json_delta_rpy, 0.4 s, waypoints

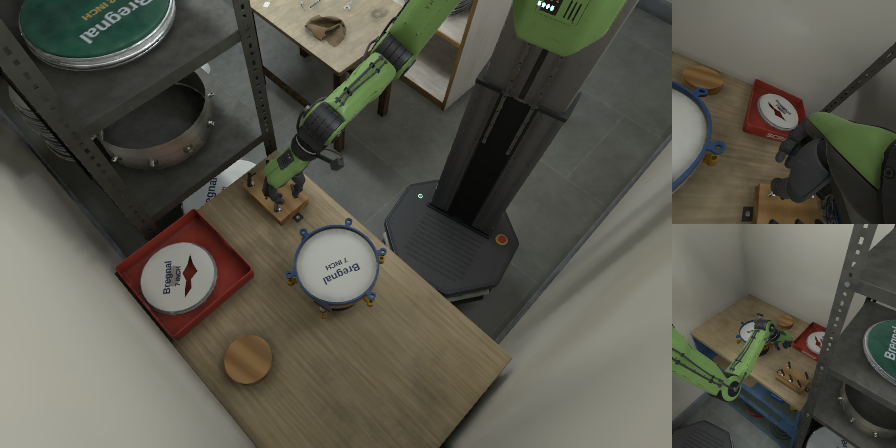R 534 -343 172, -1 1 -100, 82 -57 -1, 21, tips 15 29 124, 23 65 125, 6 65 125, -10 40 66. Base. Camera 941 58 1116, -38 -25 -89, -55 84 0

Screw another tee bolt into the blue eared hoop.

{"arm": {"position": {"x": -73.2, "y": -87.8, "z": -73.7}, "rotation": {"roll": -0.5, "pitch": -0.3, "yaw": -13.4}, "thumb": {"thumb_x": 0.1, "thumb_y": -0.1, "thumb_z": 0.0}, "index": {"index_x": 0.0, "index_y": -0.8, "index_z": 0.0}, "middle": {"middle_x": -0.2, "middle_y": -0.5, "middle_z": 0.0}, "ring": {"ring_x": 0.0, "ring_y": 0.0, "ring_z": 0.1}}, "base": {"forward": -0.1, "left": 0.0, "turn_left": 0.0}}
